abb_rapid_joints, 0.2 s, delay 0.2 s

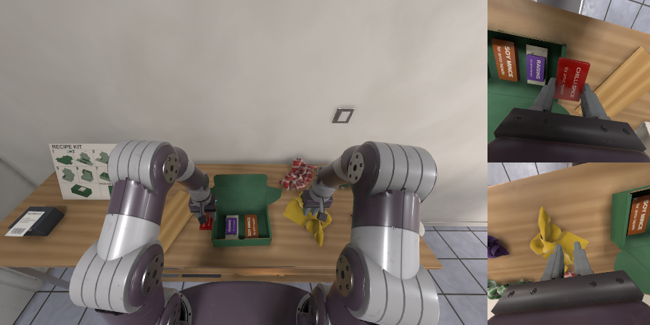R joints 12 10 30 106 1 30 -13, 403 -261 1021, 6 -1 -100, 0 100 -1, 22. L joints -6 16 29 107 0 28 8, 396 153 990, -1 0 -100, -3 100 0, 48. Torso joints 775. Base. Camera 25 1 1655, 72 0 -69, 0 -100 0
T_ROB_R: MoveAbsJ [12.2,10.2,30.5,106.0,0.9,29.7,-13.3], vmax, fine, tool0;
T_ROB_R: g_MoveTo 21.7;
T_ROB_L: MoveAbsJ [-6.0,16.1,29.1,107.2,0.1,27.8,7.7], vmax, fine, tool0;
T_ROB_L: g_MoveTo 48.1;
Set_torso [774.7];
Set_base [0.0,0.0,0.0];

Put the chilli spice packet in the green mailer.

T_ROB_R: MoveAbsJ [12.3,10.3,30.5,106.0,1.0,29.7,-13.4], vmax, fine, tool0;
T_ROB_L: MoveAbsJ [-8.2,16.5,28.9,106.7,0.1,28.1,9.9], vmax, fine, tool0;
T_ROB_L: g_MoveTo 38.3;
Set_base [0.2,-0.1,0.0];
